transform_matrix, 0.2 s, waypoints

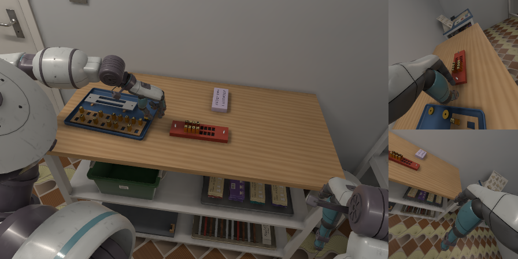R 469 -595 238, 0 0 -100, 100 0 0, 119, tips 21 -13 152, 30 130 154, 6 130 155. L 724 50 100, 7 -9 -99, -63 77 -11, 7, tips 21 -38 153, 23 -77 155, 8 -55 93. Base. Camera 19 -418 831, 67 27 -69, 43 -90 6
right matrix: 0.000 1.000 0.002 0.469 1.000 0.000 0.001 -0.595 0.001 0.002 -1.000 0.238; gripper: 0.119; thumb: 0.021 -0.013 0.152; index: 0.030 0.130 0.154; middle: 0.006 0.130 0.155
left matrix: -0.776 -0.627 0.066 0.724 -0.631 0.771 -0.089 0.050 0.005 -0.111 -0.994 0.100; gripper: 0.007; thumb: 0.021 -0.038 0.153; index: 0.023 -0.077 0.155; middle: 0.008 -0.055 0.093
base: 0.000 0.000 0.000

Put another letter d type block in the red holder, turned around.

right matrix: -0.001 1.000 0.000 0.469 1.000 0.001 0.000 -0.596 0.000 0.000 -1.000 0.237
left matrix: -0.983 -0.184 0.006 0.706 -0.184 0.979 -0.088 0.102 0.010 -0.087 -0.996 0.100; gripper: 0.006; index: 0.024 -0.077 0.155; middle: 0.009 -0.054 0.092
